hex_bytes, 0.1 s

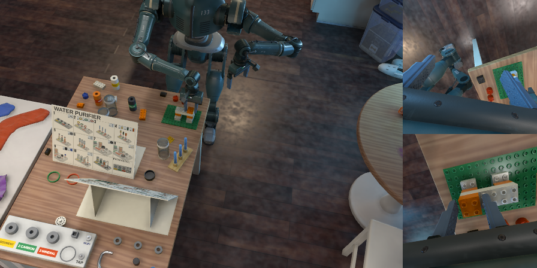R 0 1483 1225, -3 99 -11, -97 0 23, 42. L 228 1325 1291, 0 100 0, -72 0 -70, 110. Base. Camera 1567, 3 81 59, 100 -4 0

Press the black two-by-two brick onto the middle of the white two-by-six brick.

8078007C18008008009F2800800800800800800000800800800
